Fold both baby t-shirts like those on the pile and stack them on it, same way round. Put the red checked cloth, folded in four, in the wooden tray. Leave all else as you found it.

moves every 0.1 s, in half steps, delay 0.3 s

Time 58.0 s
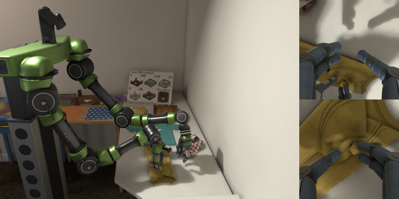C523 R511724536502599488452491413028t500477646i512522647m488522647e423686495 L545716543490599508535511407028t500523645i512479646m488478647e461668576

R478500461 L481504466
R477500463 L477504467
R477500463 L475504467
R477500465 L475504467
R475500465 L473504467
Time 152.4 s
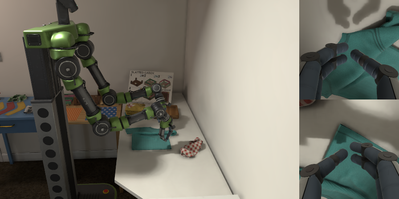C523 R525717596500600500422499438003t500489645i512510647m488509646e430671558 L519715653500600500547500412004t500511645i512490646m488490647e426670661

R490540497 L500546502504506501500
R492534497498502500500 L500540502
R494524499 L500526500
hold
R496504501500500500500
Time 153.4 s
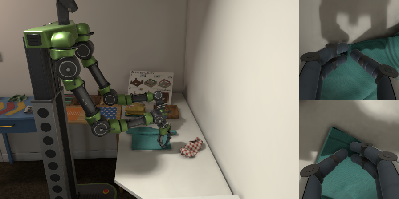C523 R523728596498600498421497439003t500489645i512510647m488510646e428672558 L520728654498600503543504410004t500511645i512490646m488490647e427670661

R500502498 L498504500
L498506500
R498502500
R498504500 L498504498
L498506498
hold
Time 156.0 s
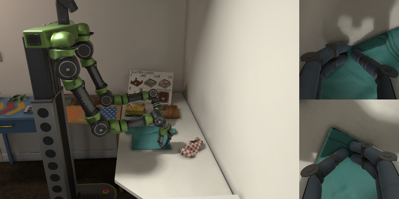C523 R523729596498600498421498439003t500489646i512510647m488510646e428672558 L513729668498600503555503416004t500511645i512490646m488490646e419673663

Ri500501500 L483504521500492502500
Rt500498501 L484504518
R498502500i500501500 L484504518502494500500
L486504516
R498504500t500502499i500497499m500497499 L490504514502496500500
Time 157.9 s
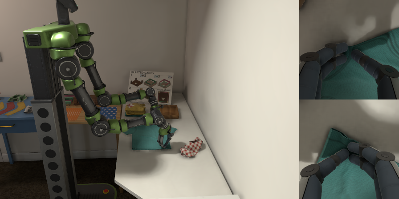C523 R523729596498600498421497439000t500491644i512507646m488507646e428672558 L508728675498600502562503422006t500512645i512489646m488489646e415674664

R500476500498502502500 L518468481501484504500m500498500
R500476500t500498500i500502500m500502500 L525474478501482504500t500502500i500498500m500497500
R500476500 L532478471502480502500
R500476500498500502500t500497500i500502500m500503500 L538480466502478502500t500502500i500498500m500498500
R500476500498502502500i500502500 L545482461502478502500
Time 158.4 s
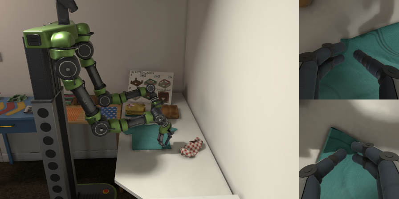C523 R523726596497600498421496439008t500487645i512512647m488512647e429671558 L510720672497600503567505426014t500516645i512485646m488485646e416674663

R502476500498504502500t500497500i500504500m500503500 L553482458503478504500t500502500i500498500m500498500
R506478497499506504500i500503500 L559486457503478504500t500502500
R508480497497508505500t500496500i500504500m500504500 L564488455502478502500t500502500i500498500m500498500
R512482496497508505500 L568490452502480502500
R512482496497508505500t500497500i500503500m500504500 L568492452502482502500t500502500i500498500m500498500
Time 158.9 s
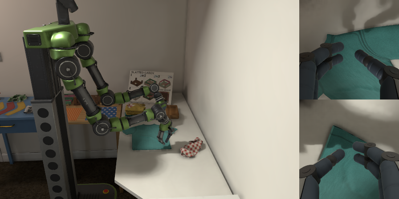C523 R523721596496600497420495440014t500484645i512515647m488515647e430671558 L518716666494600504577507437019t500518645i512483646m488483646e423671662

R514484496t500498500 L566494452502484502500
R514486496498506502500t500498500i500502500m500502500 L562494455502484500500i500498500m500498500
R512490496498506502500i500502500 L555496460502486500500t500501500
R510490497498506502500m500501500 L544496468502488500500
R506492497 L527498480
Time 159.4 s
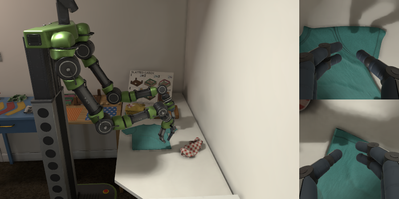C523 R525717595492600495417491444023t500479645i512519647m488520647e434669560 L532714657491599505585510449024t500521645i512480646m488480646e436666659

hold
L503498495
hold
hold
R498500500 L498500500
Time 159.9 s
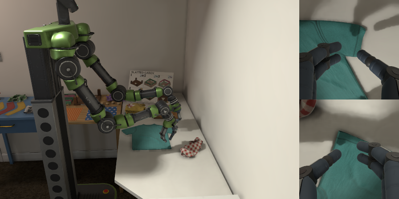C523 R528716595491599495416489447026t500478645i512521647m488521647e436668561 L540714651490599505589511455026t500522645i512479646m488479646e443661657

R500506500 L500508500
R502514502 L500516500
R504522501 L502524498500502500500
R506528501 L502530498t500501500i500499500m500499500
R508532503 L501536496500502502500
R508536503 L503540495
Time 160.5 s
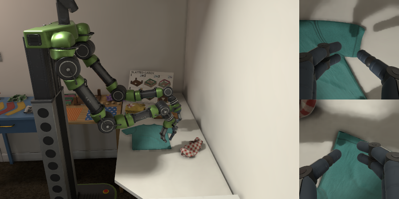C523 R528717595491599494416489447026t500478645i512521647m488521647e436668561 L541715651490599505589511455026t500522645i512479646m488479646e444661657

R510534503500500498500 L503540495500502502500
R508534503 L504538497
R506530501 L502534498
R504526501 L502528498
L500518498
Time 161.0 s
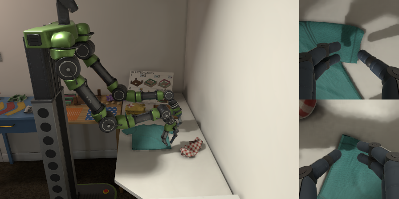C523 R530724596491599494416489447026t500478645i512521647m488521647e438667561 L542723650489599505588512454028t500523645i512478646m488478647e445660656

hold
hold
hold
R498500500
R498502498 L498502500
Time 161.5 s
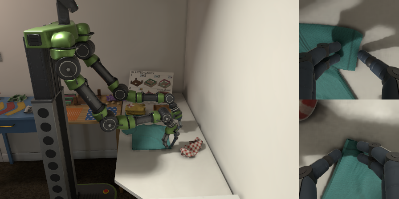C523 R531728596491599494416489447026t500478645i512521647m488521647e439666562 L542728650489599505588512454028t500523645i512478646m488478647e447659656

R498504498 L496504501
R498506498 L496508501
R498508498 L496508501
R498508498 L496508501
L496510501
hold
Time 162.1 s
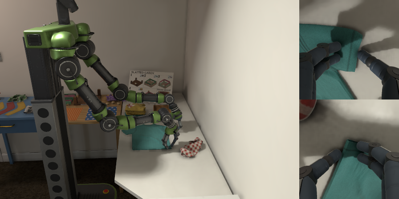C523 R531729596491599494416490447025t500478645i512521647m488521647e439666561 L542729650489599505588512454028t500523645i512478646m488478647e447659656

R498506498t500499501 L496508501t500502501
Rt500498501
Ri500499500m500499500 L494506501t500502501
R493506497t500502500i500496499m500496499 L492506501t500497499i500504499m500504499
R493504497t500506498i500493498m500493498 L490506503t500490497i500508498m500509498
R491504495t500513495i500488496m500488496 Lt500482493i500515495m500515495
R491504495t500520491i500484494m500484494 L488504504t500476489i500519492m500519492
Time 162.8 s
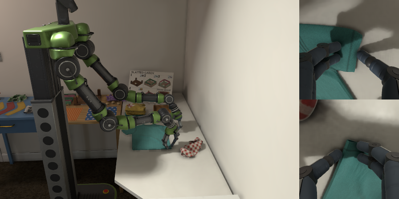C523 R531729596492600495416490447024t500479645i512521647m488521647e439666562 L543729650490599505588511454027t500522645i512478646m488478647e447658656

R491500495t500521490i500483493m500483493 L490500503t500481491i500517494m500517494
R491500495t500516492i500486494m500486494 L490498503t500489495
R491502495t500511495i500489496m500489496 L492500503t500491496i500510497m500510497
R491504495t500512495i500488496m500489496 L492504503t500488495i500511496m500511496
R493504495t500514494i500487495m500487495 L490506503t500487494i500512495m500512495
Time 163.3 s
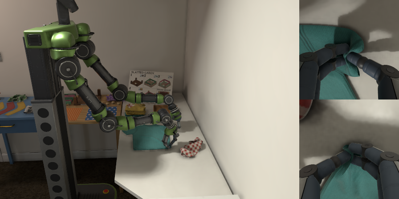C523 R530730595491599494416490447000t500495639i512508642m488507642e438667561 L541730650489599505588512454000t500505638i512492642m488492642e446660657

R493506495t500515492i500486494m500487494 L490508503t500486493i500513495m500513495
R491506495t500516492m500486494 L488508504t500485492i500514494m500514494
Ri500485493 L488508504t500484492
R491504495 L488508504i500514494
Rm500485493 L490506503
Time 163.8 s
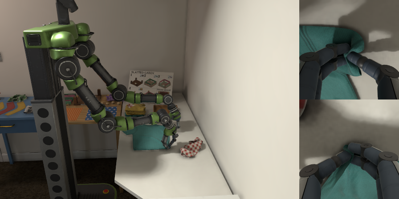C523 R529730595491599494416490447000t500495640i512507643m488507643e437667561 L540730651490599505588512454000t500506640i512493643m488493643e445660657

Rt500516491 L490508503
R493506497 Li500515493m500514493
L494506501t500483491
R496504499
hold
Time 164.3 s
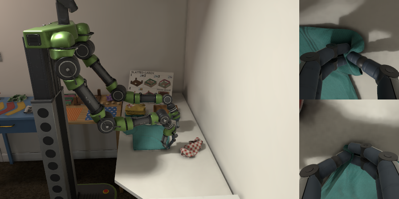C523 R528730594492599494416490447000t500495640i512507643m488506643e436668560 L539730652490599505588512454000t500505640i512493643m488493643e444661657

hold
R496502499 L492498501m500515493
R494498499 L488490500
R494494499 L486480500
R492490499 L484472498
R492486497500500498500t500517491i500484493 L482466499500502498500i500516493
R492482497501500496500 L480462499499502496500
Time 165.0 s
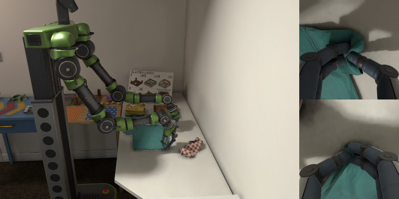C523 R528730594491599494416490447000t500495640i512507644m488506643e436668560 L538730652489599505588512454000t500505640i512493644m488493644e443662657

R492482499501500492500 L478460499501502492500
R492480499503498490500m500484492 L473460498500500488500
R490482499502498488500i500484492 L469460498500500486500t500482490m500516492
R488482498502498486500 L465462497500500486500
R486482500502498486500 L463462497500500484500i500516492
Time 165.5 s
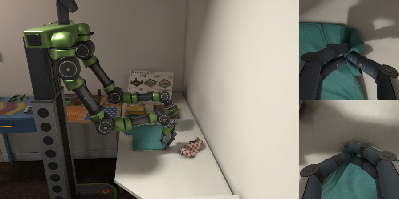C523 R527727594494600495416492447000t500495641i512507644m488506644e434669559 L535723652492600506588510453000t500505641i512493644m488493644e438665657

R486484498500498484500 L461464497500502484500
R486486500502498484500 L459468498498502484500
R484488498502498484500 L457470498498502484500
R484490498502498484500 L453476499499500482500
R484490498502498484500 L451480499499500482500
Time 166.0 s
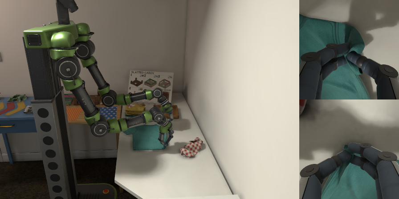C523 R525724594504600496416501446000t500495641i512507644m488506644e427672558 L528716651503600505588500453000t500505641i512493644m488493644e426670657

R484492498502498484500 L449484497499500482500
R484494498502498484500 L451488497499502482500
R482498499502496484500 L451496497499502482500
R482498499502496484500 L451502497499502482500
R484502498502498484500 L451508497499500482500
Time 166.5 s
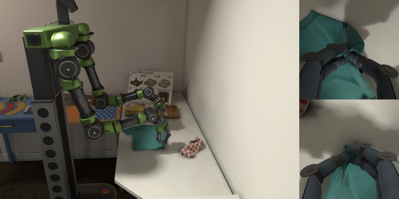C523 R522722594515599497418511445000t500495641i512507644m488506644e419674555 L519711651516599504587488452000t500505641i512493644m488493644e412675657

R484504498502498484500 L451510499499500482500
R486506500502498484500 L453516499500500484500
R484506498502498484500 L457520498500502484500
R486508498502498486500 L461524497500502484500
R486510498502498486500 L464526499500502484500
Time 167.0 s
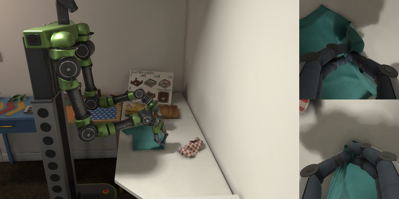C523 R519722593526596499420521443000t500495641i512507644m488506644e411676552 L510712650528596504585477452000t500505641i512493644m488493644e396677657

R488510500502498486500 L465528499500500484500
R488512500502498486500 L467528499500500484500
R490510499502498486500 L471528498498500486500
R492512497502498488500 L476528499498502486500
R492510499503498490500 L480528499498502488500
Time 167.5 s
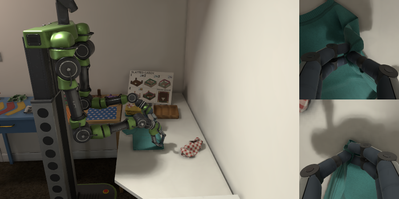C523 R517724593536593500424530442000t500495641i512507644m488506644e404677550 L503717650538592504581468451000t500505641i512493644m488493644e382677657

R494510499501498490500 L482528499500500488500
R494510499501498490500 L484524498501500490500
R494508499 L486520498501500490500
R496506499501500494500 L490514499
hold
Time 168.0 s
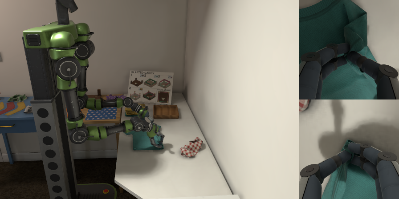C523 R516727593544590502427537442000t500495641i512507644m488506644e400677548 L499723650547588503578461451000t500505641i512493644m488493644e374676657

hold
R498500500
hold
L498498500
L496498501500500502500
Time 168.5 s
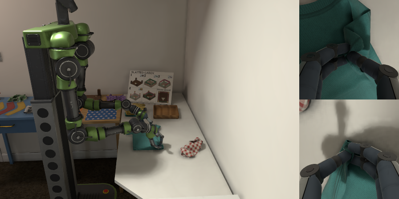C523 R516728593547588503429539442000t500495641i512507644m488506644e398677547 L498725650550587503576458451000t500505641i512493644m488493644e371675657

R496498501500500502500 L492498499499500506500
R496498501499500504500 L490500499499500508500
R494496501499500506500 L488500500499500510500
R494496499499500508500t500514493i500486494m500487494 L488500500500500512500t500485492i500514494m500514494
R493496497500500512500t500512494i500488495m500489495 L488500504498500514500t500488494i500512495m500512495
R493498495500500514500t500511495i500490496m500490496 L491500505498500516500t500489495i500510496m500510496
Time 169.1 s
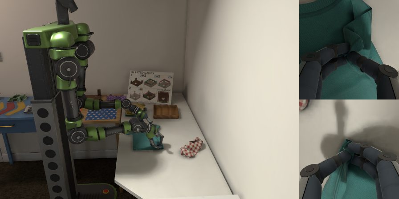C523 R515728593545589502428538442000t500495641i512507644m488506644e398677547 L497725650547588502577460451000t500505641i512493644m488493644e371675657

R493498493500500516500t500503500i500496499m500496499 L491498507498500516500t500497500i500504499m500504499
R491498493500500516500t500493503i500505501m500505501 L493498507501502518500t500507503i500495501m500494501
R491496493498500516500t500489504i500508502m500508502 L491498507501502518500t500511504i500492502m500492502
R491498493498500516500t500486504i500511502m500511502 L491498509501502518500t500515504i500489502m500488502
R491498493498500516500i500508501 L489498510500502516500t500511502m500492501
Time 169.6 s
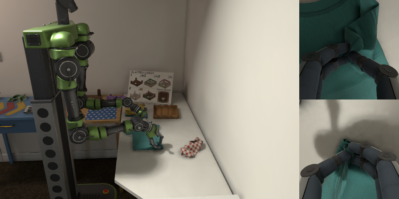C523 R514727593537593502425531442000t500495642i512507645m488507645e400677548 L495726651538593501581468451000t500506642i512492645m488493645e373676657

R491498493499500518500t500494501i500506501 L491498507501502518500m500494500
R491498495499498522500t500498500 L489500506499502520500t500502500i500497500
R489498495497498525500t500498500i500503500m500503500 L489500506499502522500t500501500i500497500m500497500
R489498495497498525500 L487502506499500522500
R489498495495498525500t500497500i500503500m500503500 L487500506499500522500t500502500i500497500m500497501
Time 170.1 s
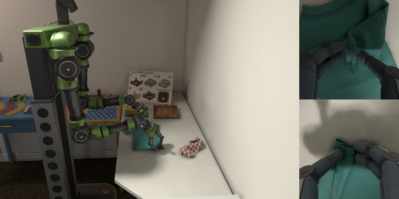C523 R512727591526597501422522441020t500480646i512518647m488518647e403677549 L493726652526597501584478450023t500521646i512482647m488481646e377676657

R490498497496500527500i500502500 L484502504499502524500
R490498497496500527500t500497500i500503500m500503500 L486500504499502524500t500503500i500497500m500497500
R490496497498500527500 L486500504499502524500
R487496496497498523500t500498500i500502500m500503500 L484500504501502522500t500502500i500498500
R485496496494496517500 L480498505503504518500m500499500
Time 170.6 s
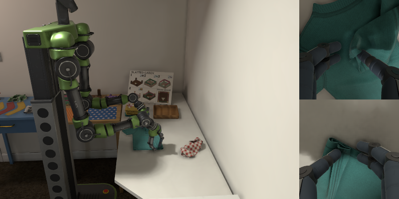C523 R510727591509600499420506440026t500477646i512521647m488521647e409676551 L490726653510599500586491449028t500523646i512478647m488478647e383677657

R484496498494494513500i500501500 L477498505506504515500t500501500i500499500m500499500
R484496498492494511500 L475496506508506513500m500499500
R484496498492494511500t500499500i500502500m500501500 L472496504508506513500t500501500
R484496498491494509500 L472496504508506513500m500499500
R486496498493494509500t500498500m500501500 L472498504508506513500i500499500m500499500
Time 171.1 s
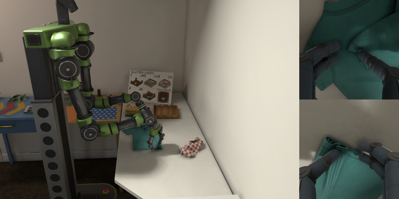C523 R507727590495600496421493438031t500475646i512523647m488524647e414676553 L486726654496600502585504447032t500525646i512476647m488476647e387677657

R486496498493494509500 L474498504510506513500
R486492498495494509500 L478492503508506511500
R488484500 L486484504
R490474499498498502500 L494472503
R490466499 L501464504
